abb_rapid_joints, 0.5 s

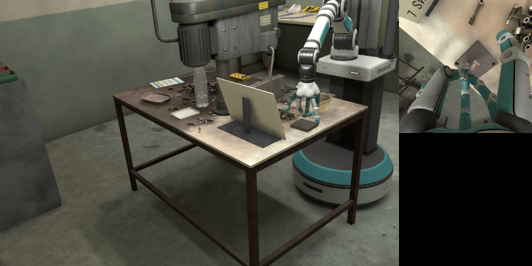R joints -19 47 69 0 64 -153, 691 217 76, 0 0 -100, -99 14 0, 7, tips 0 -11 146, 90 -29 145, 7 9 146, -7 9 145, -89 -29 145. Torso joints 514. Base. Camera 1956 1125 728, -54 -73 -42, -77 63 -9
MoveAbsJ [-18.9,47.1,69.1,0.0,63.6,-153.0], vmax, fine, tool0;
g_MoveTo 6.8;
Set_thumb [0.0,-11.5,145.9];
Set_index [89.9,-29.1,144.6];
Set_middle [6.8,9.3,146.1];
Set_ring [-6.8,8.8,145.3];
Set_little [-89.3,-29.2,144.7];
Set_torso [514.3];
Set_base [0.0,0.0,0.0];

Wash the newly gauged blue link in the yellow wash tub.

MoveAbsJ [-18.7,47.1,69.3,0.0,63.4,-153.1], vmax, fine, tool0;
g_MoveTo 0.0;
Set_thumb [0.0,-2.3,140.8];
Set_index [90.0,-29.2,144.5];
Set_middle [2.1,2.6,141.0];
Set_ring [-2.5,2.2,140.7];
Set_little [-89.3,-29.3,144.7];
